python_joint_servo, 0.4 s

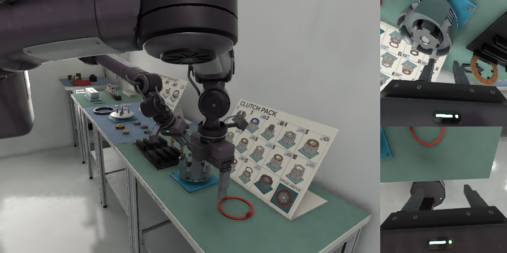R joints 104 50 -116 103 -74 5 -41, 475 -253 162, 0 0 -100, 4 -100 0, 88. L joints 84 25 -106 92 -50 -42 -13, 610 55 125, 65 -2 -76, -24 94 -23, 40. Torso joints 862. Base. Camera 141 -664 495, 52 78 -33, 84 -54 3
right.servo_j([1.823, 0.877, -2.021, 1.798, -1.285, 0.095, -0.713])
right.gripper.move(0.088)
left.servo_j([1.470, 0.430, -1.857, 1.599, -0.866, -0.725, -0.233])
left.gripper.move(0.040)
torso.move(0.862)
base.move(0.000, 0.000, 0.000)

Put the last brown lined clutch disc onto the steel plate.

right.servo_j([1.822, 0.876, -2.022, 1.796, -1.284, 0.094, -0.713])
left.servo_j([1.324, 0.660, -1.656, 1.751, -0.775, -0.802, 0.319])
